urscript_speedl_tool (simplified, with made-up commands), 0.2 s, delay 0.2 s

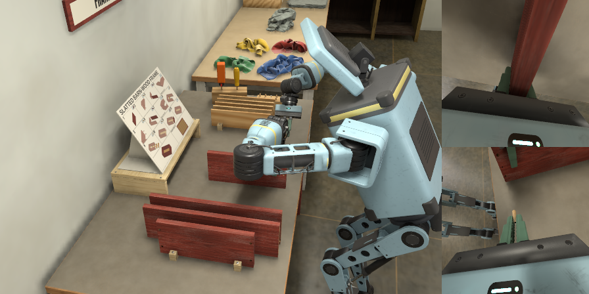R 245 986 1596, -14 77 -62, -97 0 23, 6. L 178 1039 1403, 0 100 0, 22 0 97, 19. Base. Camera 1117, -2 55 84, 100 3 0

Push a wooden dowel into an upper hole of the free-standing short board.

right: speedl(in_tool([0.169, -0.037, 0.165, 0.00, 0.61, -0.01]), a=5)
right: rq_move(254)
left: speedl(in_tool([0.000, 0.000, 0.000, 0.00, 0.00, 0.00]), a=5)
left: rq_move(255)
set_base([0.000, 0.000, 0.00])
